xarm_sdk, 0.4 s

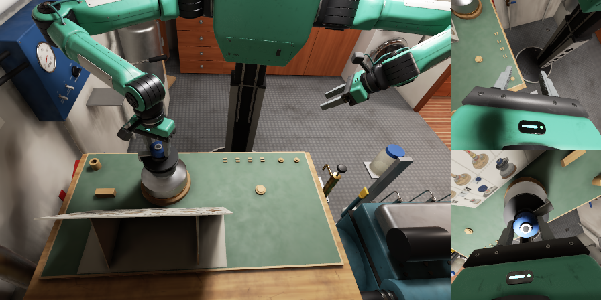R 508 -283 1109, 0 0 -100, -26 -97 0, 50. L 305 237 1196, -25 -59 -76, -92 38 1, 59. Base. Camera 980 -78 1685, -65 0 -76, -7 100 6
right.set_servo_cartesian([508.3, -282.9, 1108.9, -180.0, 0.0, -15.1])
right.set_gripper_position(383)
left.set_servo_cartesian([305.4, 236.7, 1195.6, 179.5, -40.2, -112.0])
left.set_gripper_position(458)
base.move(0.0, 0.0, 0.0)

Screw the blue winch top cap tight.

right.set_servo_cartesian([508.4, -282.7, 1109.0, -180.0, 0.0, -62.4])
right.set_gripper_position(328)
left.set_servo_cartesian([305.3, 236.8, 1195.6, 179.6, -40.2, -112.1])
